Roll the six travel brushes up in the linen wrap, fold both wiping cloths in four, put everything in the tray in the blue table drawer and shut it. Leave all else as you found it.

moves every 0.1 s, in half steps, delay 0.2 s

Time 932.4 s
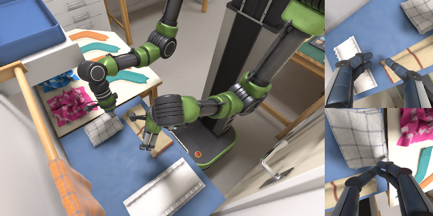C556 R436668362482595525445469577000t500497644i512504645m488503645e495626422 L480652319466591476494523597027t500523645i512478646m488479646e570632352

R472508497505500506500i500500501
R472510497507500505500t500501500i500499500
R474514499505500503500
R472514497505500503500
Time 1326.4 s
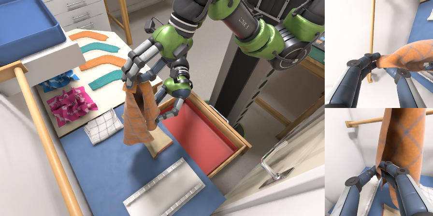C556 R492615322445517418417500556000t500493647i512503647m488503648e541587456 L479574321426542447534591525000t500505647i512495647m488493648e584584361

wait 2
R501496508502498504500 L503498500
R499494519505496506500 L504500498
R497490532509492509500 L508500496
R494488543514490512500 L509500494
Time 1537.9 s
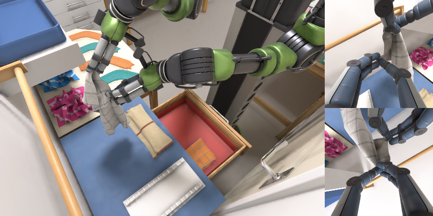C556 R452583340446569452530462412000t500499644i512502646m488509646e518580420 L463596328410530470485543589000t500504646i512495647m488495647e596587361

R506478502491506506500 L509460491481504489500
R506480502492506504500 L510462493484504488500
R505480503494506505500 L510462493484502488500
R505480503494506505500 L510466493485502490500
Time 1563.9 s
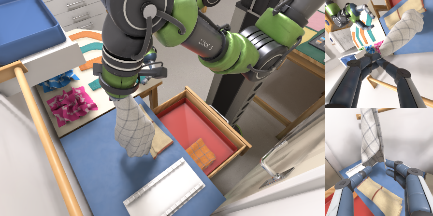C556 R473625368478521405402500522030t500476646i512523647m488523647e544586456 L468577322466578553496555416000t500504646i512495647m488495647e552572339

hold
hold
hold
hold
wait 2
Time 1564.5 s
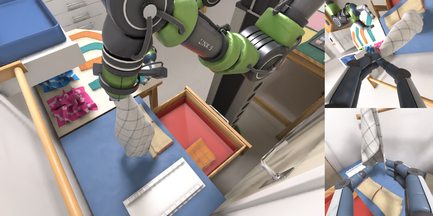C556 R473625368478521405402500522030t500476646i512523647m488523647e544586456 L468577322466578553496555416000t500504646i512495647m488495647e552572339

hold
hold
hold
hold
hold
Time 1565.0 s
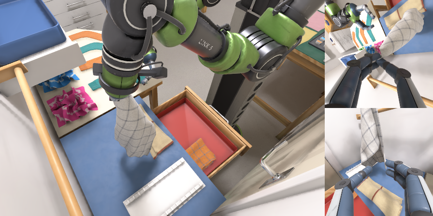C556 R473625368478521405402500522030t500476646i512523647m488523647e544586456 L468577322466578553496555416000t500504646i512495647m488495647e552572339

hold
hold
hold
hold
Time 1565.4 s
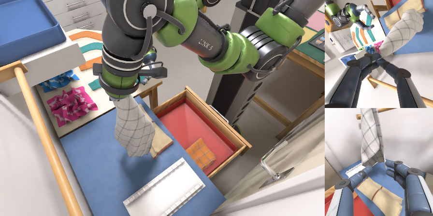C556 R473625368478521405402500522030t500476646i512523647m488523647e544586456 L468577322466578553496555416000t500504646i512495647m488495647e552572339

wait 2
L502498501497502500500
L502498501493504503500
L502498501488506504500
L502498504482506504500
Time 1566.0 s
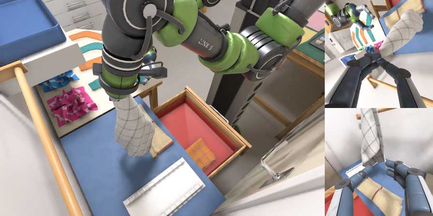C556 R473625368478521405402500522030t500476646i512523647m488523647e544586456 L468577322466578552495554416000t500504646i512495647m488495647e552572339

L502498504479508505500
L501498506477508505500
L500496503477510505500
L500496503475510504500
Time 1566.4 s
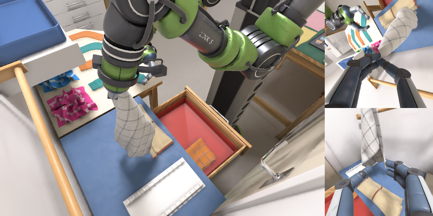C556 R473625368478521405402500522030t500476646i512523647m488523647e544586456 L468577322466583543489542410000t500504646i512495647m488495647e553574342

L500496503477510505500
L500498503475510507500
L502498504475510507500
L502498504475508507500
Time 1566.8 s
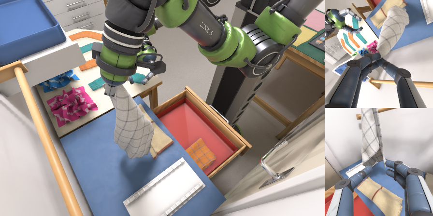C556 R473625368478521405402500522030t500476646i512523647m488523647e544586456 L468577322466588534483530406000t500504646i512495647m488495647e554574344

L502498504477508505500
L500498503475510504500
L500498503475510504500
L500498503475510507500
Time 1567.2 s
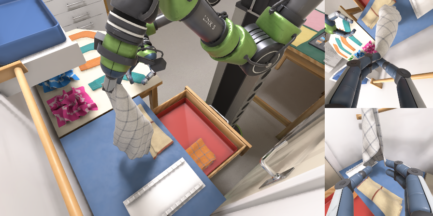C556 R473625368478521405402500522030t500476646i512523647m488523647e544586456 L468577323464591522477515404000t500503646i512495647m488495647e556576348

L500498503475510507500
L502498504477510505500
L502496504477508505500
L502498504477508505500
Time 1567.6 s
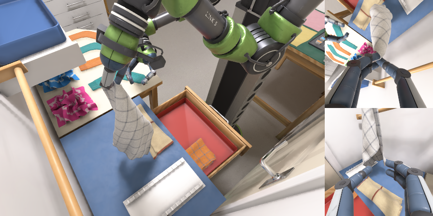C556 R473625368478521405402500522030t500476646i512523647m488523647e544586456 L467576323462592510471499404000t500503646i512495647m488495647e559578351

L500500503475510507500
L500498503475510507500
L500498503475510507500
L500498503477510505500
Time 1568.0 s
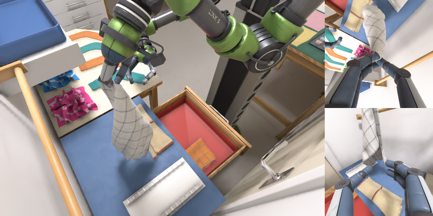C556 R473625368478521405402500522030t500476646i512523647m488523647e544586456 L467576323459591499465483408000t500503646i512495647m488495647e563580354

L502500504477510505500
L503498502475508507500
L503498502475508507500
L502498504475510507500
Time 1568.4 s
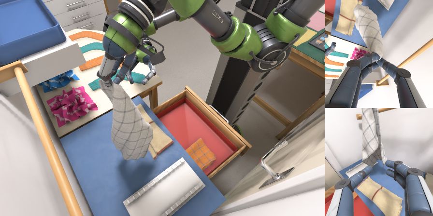C556 R473625368478521405402500522030t500476646i512523647m488523647e544586456 L467576323456589488461469414000t500503646i512495647m488495647e567582356

L500500503477510505500
L500500503475510504500
L500500503475510504500
L503500502475510507500
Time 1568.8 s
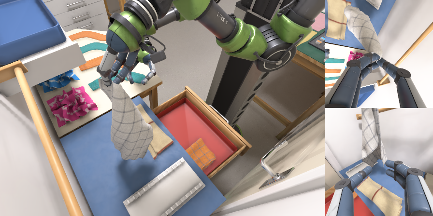C556 R473625368478521405402500522030t500476646i512523647m488523647e544586456 L466576323452585477457455422000t500503646i512495647m488495647e572583358

L503500502475510507500
L503500502475510507500
L500498503475510507500
L500500503477510505500
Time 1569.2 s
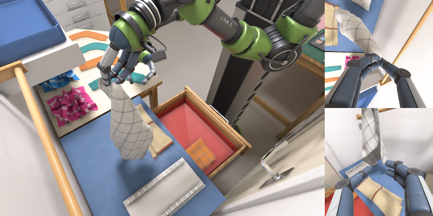C556 R473625368478521405402500522030t500476646i512523647m488523647e544586456 L466576323448579467454442433000t500503646i512495647m488495647e578585360

L500500503477508505500
L500500503477510505500
L500500503475510507500
L503500502475510507500
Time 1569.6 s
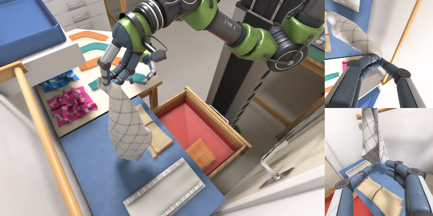C556 R473625368478521405402500522030t500476646i512523647m488523647e544586456 L466576323442570458453430447000t500503646i512495647m488495647e584586361

L503500502475510507500
L503500502477510505500
L502500501477510505500
L502500501479508505500
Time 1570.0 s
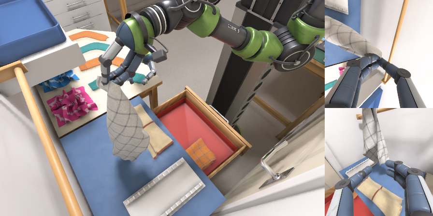C556 R473625368478521405402500522030t500476646i512523647m488523647e544586456 L465576324438562453453422459000t500503646i512495647m488495647e588586361

L502500501482506504500
L502498501488504504500
hold
L502498501497502500500
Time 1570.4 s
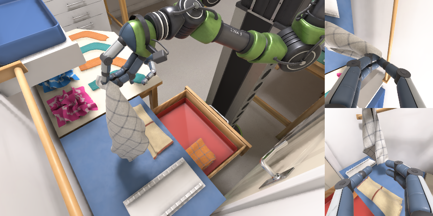C556 R473625368478521405402500522030t500476646i512523647m488523647e544586456 L465576324434554448453416472000t500503646i512495647m488495647e592586361

hold
hold
hold
hold
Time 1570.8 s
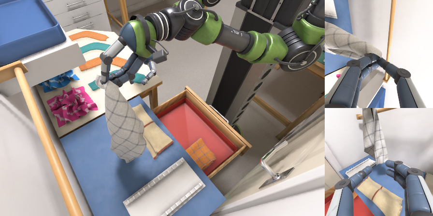C556 R473625368478521405402500522030t500476646i512523647m488523647e544586456 L465576324433553448453416474000t500503646i512495647m488495647e593587361

hold
L504498498
hold
hold
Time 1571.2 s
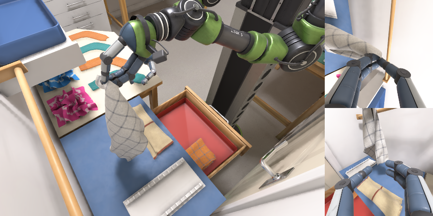C556 R473625368478521405402500522030t500476646i512523647m488523647e544586456 L465576324433553448453416474000t500503646i512495647m488495647e593587361

hold
hold
hold
hold
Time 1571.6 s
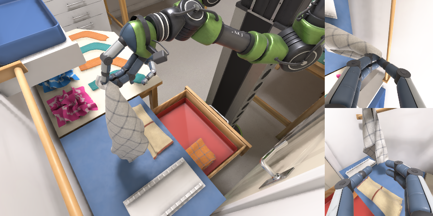C556 R473625368478521405402500522030t500476646i512523647m488523647e544586456 L465576323433553448453416474000t500503646i512495647m488495647e593587361

hold
hold
hold
hold
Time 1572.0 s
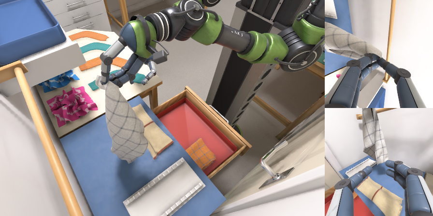C556 R473625368478521405402500522030t500476646i512523647m488523647e544586456 L465576323433553448453416474000t500503646i512495647m488495647e593587361

hold
hold
hold
hold
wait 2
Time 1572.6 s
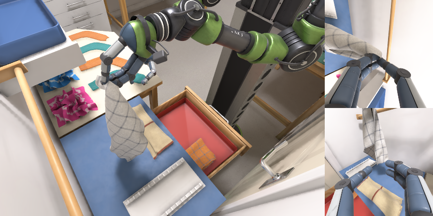C556 R473625368478521405402500522030t500476646i512523647m488523647e544586456 L465576323433553448453416474000t500503646i512495647m488495647e593587361

hold
hold
hold
hold
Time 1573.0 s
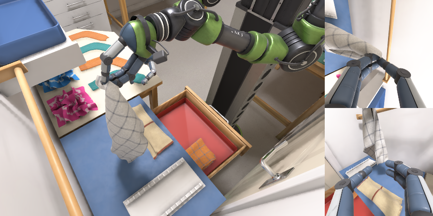C556 R473625368478521405402500522030t500476646i512523647m488523647e544586456 L465576323433553448453416474000t500503646i512495647m488495647e593587361

R503500500 L504498501500498500500
R502500497499502502500 L504496501500496500500
R505502493499504502500 L503492502499492502500
R507502490499506502500 L505490503499490502500
R508502489499508502500 L505490503500488500500
R506502487499510502500 L506490502500486500500
